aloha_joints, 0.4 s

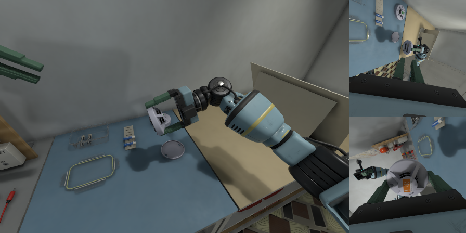R joints 98 17 -57 73 -53 71 32, 545 56 205, -30 91 -28, -1 -30 -95, 99. L joints 111 66 -40 101 -59 84 -115, 490 287 370, 30 -74 -60, 21 -56 80, 18. Torso joints 376. Base. Camera 212 0 471, 79 0 -61, 0 -100 0
[1.937, 1.147, -0.700, 1.757, -1.035, 1.472, -2.003, 0.16, 1.717, 0.299, -0.995, 1.267, -0.925, 1.236, 0.553, 0.90, 0.376, 0.000, 0.000, 0.000]

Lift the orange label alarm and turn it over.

[1.971, 1.079, -0.718, 1.795, -1.087, 1.443, -1.909, 0.16, 1.593, 0.249, -0.852, 1.277, -0.768, 1.196, 0.447, 0.81, 0.376, 0.000, 0.000, 0.000]
